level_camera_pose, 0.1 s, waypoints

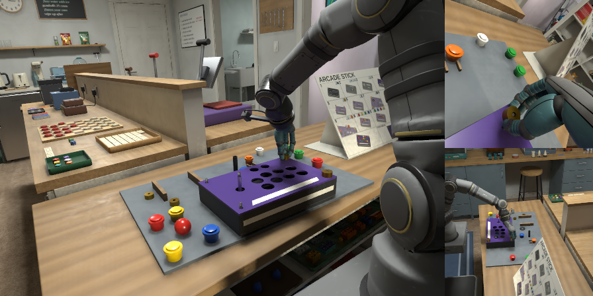R 158 279 750, -1 100 -1, 58 2 81, 18, tips 14 24 105, 20 55 105, 5 54 105. Base. Camera 358, -2 31 95, 100 6 0
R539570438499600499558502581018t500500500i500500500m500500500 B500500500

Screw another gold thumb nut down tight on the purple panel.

R539570438500600500595500533004t500511497i499495499m500495498
